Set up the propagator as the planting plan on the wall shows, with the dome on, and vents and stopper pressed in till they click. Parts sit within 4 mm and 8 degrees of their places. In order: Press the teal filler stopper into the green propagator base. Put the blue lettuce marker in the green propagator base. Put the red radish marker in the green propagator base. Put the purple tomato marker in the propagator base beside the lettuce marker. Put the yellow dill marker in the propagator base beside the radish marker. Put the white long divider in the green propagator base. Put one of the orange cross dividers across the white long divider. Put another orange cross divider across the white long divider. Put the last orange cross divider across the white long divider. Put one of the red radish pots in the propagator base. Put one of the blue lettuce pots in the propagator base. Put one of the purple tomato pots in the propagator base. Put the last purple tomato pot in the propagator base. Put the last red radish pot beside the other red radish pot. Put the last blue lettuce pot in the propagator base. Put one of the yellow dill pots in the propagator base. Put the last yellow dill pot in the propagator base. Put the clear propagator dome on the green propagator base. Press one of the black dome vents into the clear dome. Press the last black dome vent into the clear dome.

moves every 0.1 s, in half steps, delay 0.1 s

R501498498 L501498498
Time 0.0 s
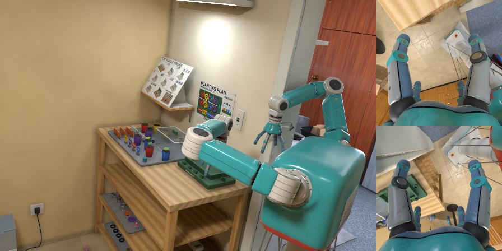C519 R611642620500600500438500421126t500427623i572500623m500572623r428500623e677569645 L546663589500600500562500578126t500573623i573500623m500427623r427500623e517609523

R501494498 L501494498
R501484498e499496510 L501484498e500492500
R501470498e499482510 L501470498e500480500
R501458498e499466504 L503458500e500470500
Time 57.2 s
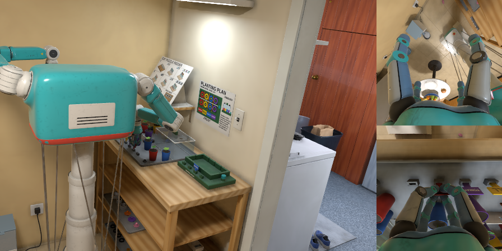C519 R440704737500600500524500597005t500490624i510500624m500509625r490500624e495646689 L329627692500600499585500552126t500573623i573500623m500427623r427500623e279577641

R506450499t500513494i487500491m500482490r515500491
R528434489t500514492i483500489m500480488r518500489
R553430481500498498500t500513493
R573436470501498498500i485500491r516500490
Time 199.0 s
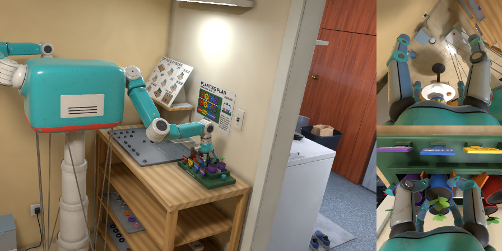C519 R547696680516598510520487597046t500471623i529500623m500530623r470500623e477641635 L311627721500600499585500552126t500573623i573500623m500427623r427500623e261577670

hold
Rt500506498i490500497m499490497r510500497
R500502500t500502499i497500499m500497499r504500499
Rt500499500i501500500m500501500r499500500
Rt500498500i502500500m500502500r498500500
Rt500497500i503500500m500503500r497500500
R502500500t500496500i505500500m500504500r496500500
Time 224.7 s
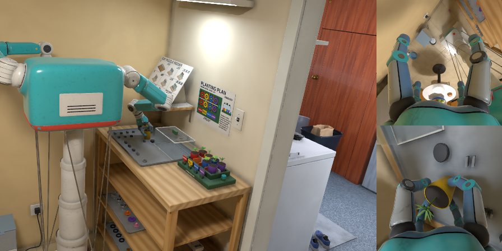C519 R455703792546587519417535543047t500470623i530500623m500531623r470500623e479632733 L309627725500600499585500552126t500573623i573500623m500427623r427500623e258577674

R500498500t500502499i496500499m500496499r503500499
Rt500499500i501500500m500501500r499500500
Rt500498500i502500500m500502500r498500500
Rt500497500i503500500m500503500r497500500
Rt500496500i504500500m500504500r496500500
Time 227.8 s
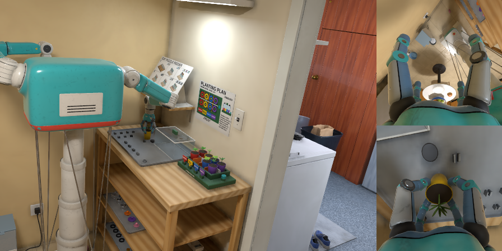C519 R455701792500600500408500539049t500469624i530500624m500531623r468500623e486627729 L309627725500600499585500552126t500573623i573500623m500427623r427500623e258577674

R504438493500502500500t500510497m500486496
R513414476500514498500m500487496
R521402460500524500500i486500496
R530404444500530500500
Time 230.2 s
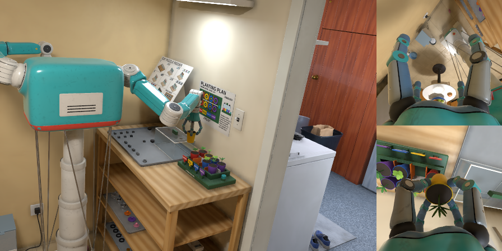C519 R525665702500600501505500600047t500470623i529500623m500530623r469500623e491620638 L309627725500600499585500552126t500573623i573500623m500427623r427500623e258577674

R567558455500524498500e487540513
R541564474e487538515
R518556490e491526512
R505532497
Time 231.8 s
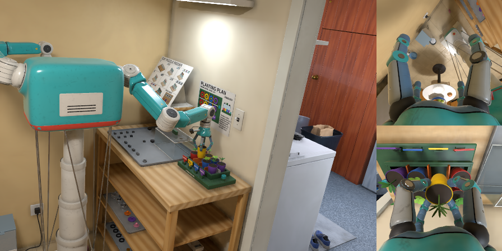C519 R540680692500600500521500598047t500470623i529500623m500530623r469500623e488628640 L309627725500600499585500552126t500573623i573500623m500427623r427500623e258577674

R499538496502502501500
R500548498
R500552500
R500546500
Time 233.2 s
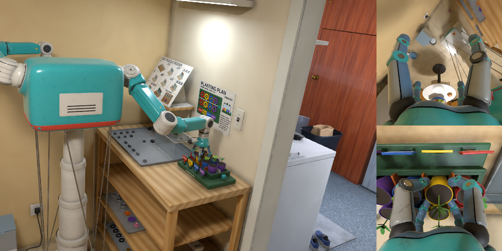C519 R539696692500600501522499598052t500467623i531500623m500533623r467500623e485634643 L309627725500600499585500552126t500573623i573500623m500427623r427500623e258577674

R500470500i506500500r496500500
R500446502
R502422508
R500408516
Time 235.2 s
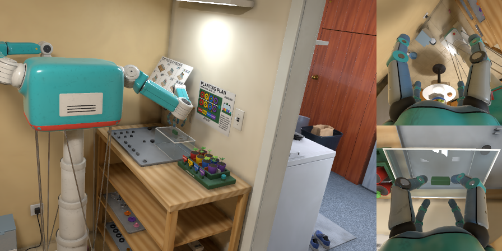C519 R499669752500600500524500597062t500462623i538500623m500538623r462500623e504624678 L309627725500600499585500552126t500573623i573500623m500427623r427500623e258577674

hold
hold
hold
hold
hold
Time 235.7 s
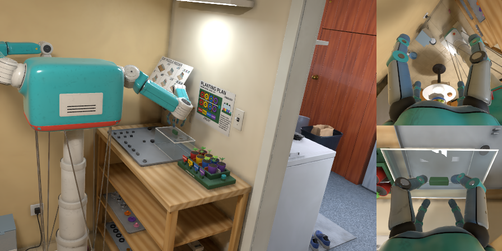C519 R499669752500600500524500597062t500462623i538500623m500538623r462500623e504624679 L309627725500600499585500552126t500573623i573500623m500427623r427500623e258577674

R501500498
hold
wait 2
R500524502t500505500i495500500m500495500r505500500
R502548501500502500500
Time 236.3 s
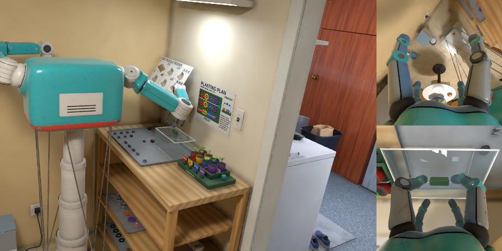C519 R499670752500600500524500597062t500462623i538500623m500538623r462500623e504624679 L309627725500600499585500552126t500573623i573500623m500427623r427500623e258577674

R502554500t500505500i495500500
R500548500t500505500i495500500m500495500r505500500
R500528500t500505500i495500500m500495500r505500500
Rt500505500i495500500m500495500
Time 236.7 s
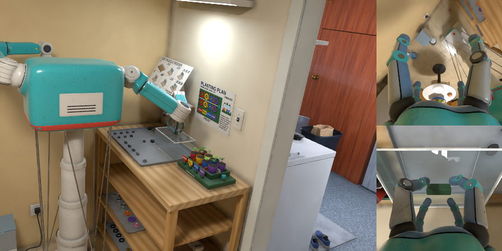C519 R500681752500600500525500597052t500468623i533500623m500533623r467500623e502628679 L309627725500600499585500552126t500573623i573500623m500427623r427500623e258577674

Rt500505500i495500500m500495500r505500500
Rt500505500i495500500m500495500r505500500
Rt500505500i495500500m500495500
Rt500505500i495500500m500495500r505500500
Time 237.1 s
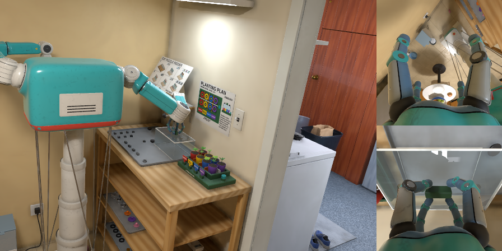C519 R500682752500600500525500597039t500474623i527500623m500527623r473500623e501629679 L309627725500600499585500552126t500573623i573500623m500427623r427500623e258577674

Rt500505500i495500500m500495500r505500500
Rt500505500i495500500m500495500r505500500
Rt500505500i494500500m500495500r505500500
Rt500505500i494500500m500495500r505500500
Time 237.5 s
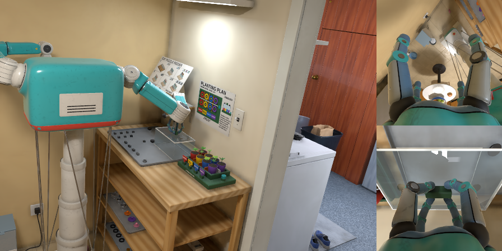C519 R500682752500600500525500597028t500480623i521500623m500522623r478500623e501629679 L309627725500600499585500552126t500573623i573500623m500427623r427500623e258577674

Rt500499500i494500500m500497500r505500500
Rt500505498i493500497m500493497r506500497
Rt500514492i481500488m500480489r519500489
Rt500523486i470500479m500470480r530500480
Rt500524485i468500477m500468478r532500478
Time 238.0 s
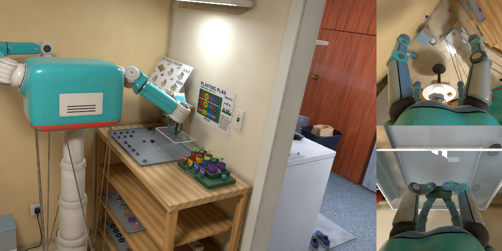C519 R500682752500600500525500597022t500483623i517500623m500518623r482500623e501629679 L309627725500600499585500552126t500573623i573500623m500427623r427500623e258577674

Rt500522486r531500479
R500492498
R503470495
R508442492
R516420480
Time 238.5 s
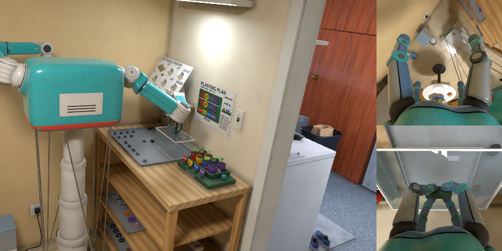C519 R500680752500600500525500597019t500485622i516500622m500517622r483500622e502628678 L309627725500600499585500552126t500573623i573500623m500427623r427500623e258577674

R525406467
R533404457
R538408454498498500500
R545416448
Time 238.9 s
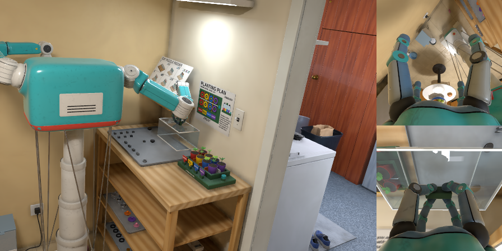C519 R505661746500600500524500597019t500485622i516500622m500517622r483500622e506620673 L309627725500600499585500552126t500573623i573500623m500427623r427500623e258577674

R550422443
R554438434
R561454426
R565472419
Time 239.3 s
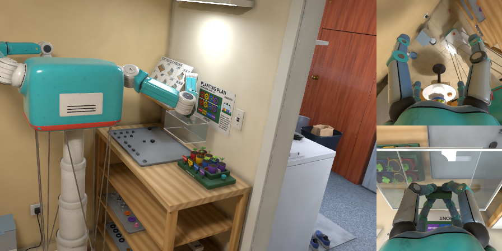C519 R514647735500600500523500597019t500485622i516500622m500517622r483500622e507611663 L309627725500600499585500552126t500573623i573500623m500427623r427500623e258577674

R567486416500498500500
R565498417
R565502417
R565504417e480498458
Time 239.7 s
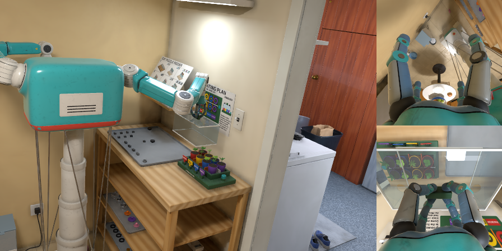C519 R530643716499600500522500597019t500485622i516500622m500517622r483500622e503608650 L309627725500600499585500552126t500573623i573500623m500427623r427500623e258577674

R564506415498498499500e480508466
R565510417e484508475
R560516422e488508482
R540530445500500500500e487518489
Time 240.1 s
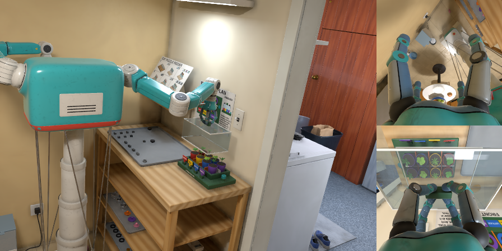C519 R544645698500600500521500598019t500485622i516500622m500517622r483500622e499608642 L309627725500600499585500552126t500573623i573500623m500427623r427500623e258577674

R520546473e491520496
R508554490e492524500
R501556498
R498554500
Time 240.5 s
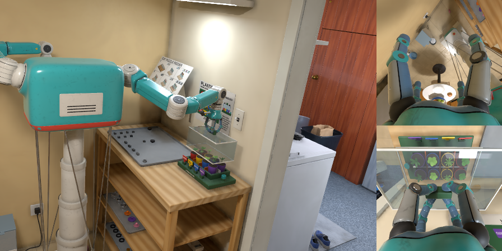C519 R550653690500600500521500598019t500485622i516500622m500517622r483500622e497612641 L309627725500600500585500552126t500573623i573500623m500427623r427500623e258577674

R498544500
R500524500
R500506500
hold
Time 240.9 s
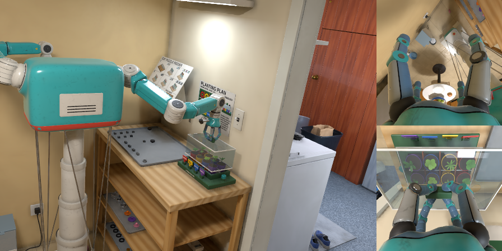C519 R550665690500600500521500598019t500485622i516500622m500517622r483500622e495617641 L309627725500600500585500552126t500573623i573500623m500427623r427500623e258577674

hold
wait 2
R496504499501498498500
R492514500503498497500e485528499
R494524501e483540508
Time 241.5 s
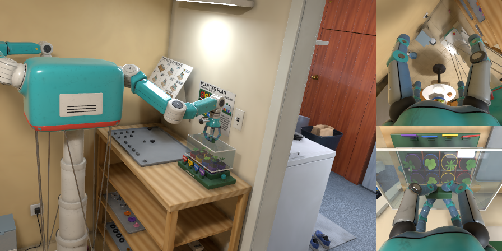C519 R550665690501600500521500598019t500485622i516500622m500517622r483500622e495618641 L309627725500600499585500552126t500573623i573500623m500427623r427500623e258577674

R498528500e488530509
R500528500
R500528500
R500524500t500521487m499469477r531501478
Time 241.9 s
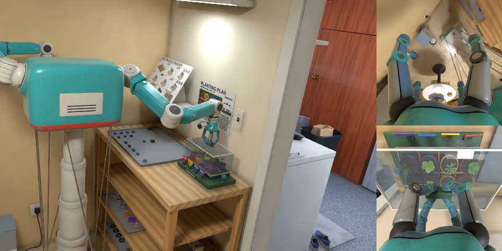C519 R549672690501600502521498598019t500485622i516500622m500517622r483500622e492624643 L309627725500600499585500552126t500573623i573500623m500427623r427500623e258577674

R500516500
R500506500
hold
hold
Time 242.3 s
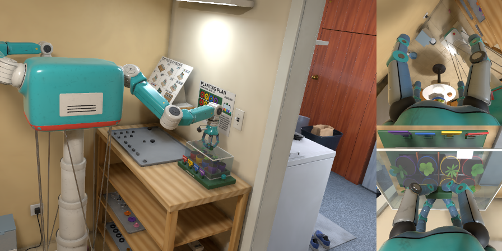C519 R550676690501600501521498598019t500485622i516500622m500517622r483500622e492626644 L309627725500600499585500552126t500573623i573500623m500427623r427500623e258577674

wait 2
R500498500
R500504500
R498506500
R500496500
Ri469501478m499469478r531501478
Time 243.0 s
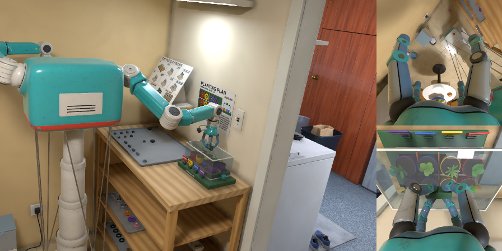C519 R550676690502600502521498598019t500485622i516500622m500517622r483500622e492626644 L309627725500600500585500552126t500573623i573500623m500427623r427500623e258577674

hold
hold
hold
hold
R498500500t500515492i477501486m499476486r523501486
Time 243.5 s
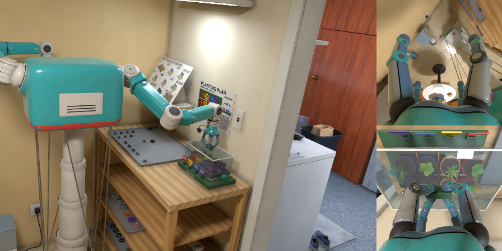C519 R550676690501600501521498598019t500485622i516500622m500517622r483500622e492626644 L309627725500600499585500552126t500573623i573500623m500427623r427500623e258577674

Rt500504498i493500497m500492497r507500497
Rt500499500i501500500m500501500r499500500
Rt500498500i502500500m500502500r498500500
R500498500t500497500i503500500m500503500r497500500
R500494500t500496500i505500500m500504500r496500500
R500474498t500486500i515500500m500514500r486500500
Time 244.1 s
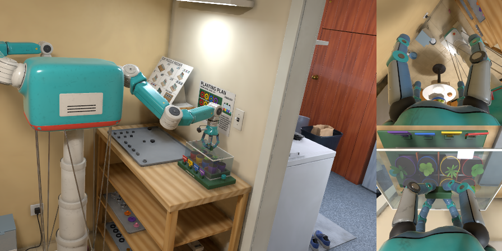C519 R549676690501600501521498598026t500481622i519500623m500520623r479500622e492626643 L309627725500600500585500552126t500573623i573500623m500427623r427500623e258577674

R496454501t500486500i514500500m500515500
R476456522502496500500t500491500i510500500m500509500r492500500
R453470546500494500500i504500500m500503500
R437490564500490500500
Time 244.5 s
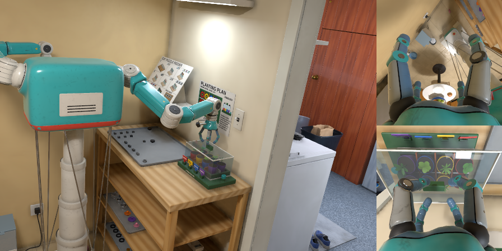C519 R547669692502600502520498598051t500468623i531500623m500533623r468500623e492624642 L309627725500600500585500552126t500573623i573500623m500427623r427500623e258577674

R431502572500486500500
R427510573500486502500
R427512575500486502500
R429514574500484500500e501532539
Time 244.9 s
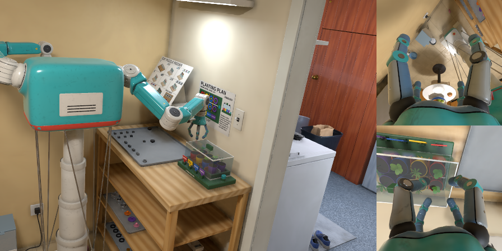C519 R530670709501600502510498600051t500468623i532500623m500533623r468500623e492628645 L309627725500600499585500552126t500573623i573500623m500427623r427500623e258577674

R429512572500484500500
R427512573500486502500
R427512573500486502500e516504541
R427514573500484500500e521494544
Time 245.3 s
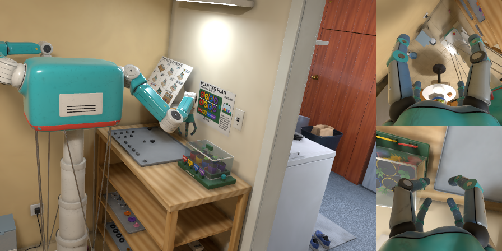C519 R514673725501600501498499600051t500468623i532500623m500533623r468500623e492634654 L309627725500600500585500552126t500573623i573500623m500427623r427500623e258577674

R424514569500484500500e524490548
R424516569500484502500e517500556
R423516567500484502500e515500564
R424518569500486502500e514498569
